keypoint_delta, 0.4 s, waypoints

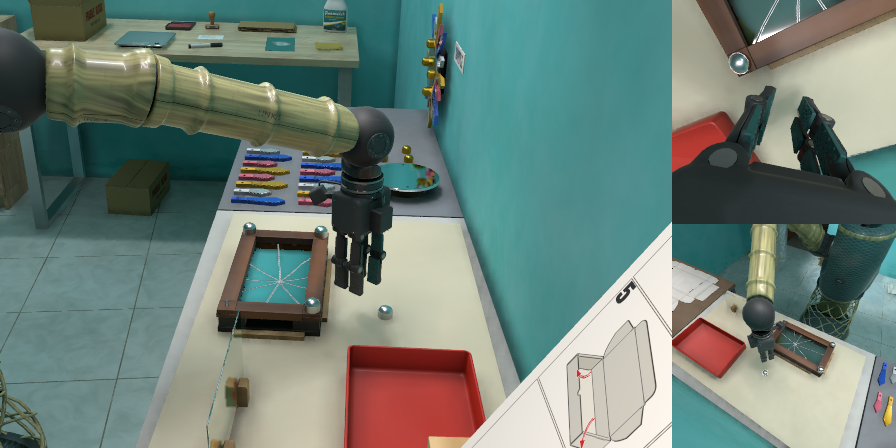R 55 588 988, 1 100 0, 65 -1 76, 33. Base. Camera 694, 2 45 89, 100 -3 0

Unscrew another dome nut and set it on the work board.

R450499480482501538519501460 B500500500
